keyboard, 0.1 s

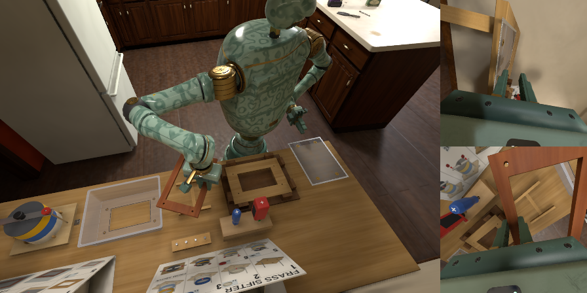R -67 634 331, 0 100 0, -96 0 26, 20. L 425 815 750, 24 13 -96, 3 -99 -13, 24. Base. Camera 854, -2 78 62, 100 2 0

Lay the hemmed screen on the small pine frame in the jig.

R> x19 L> d1 f11 s2 k1
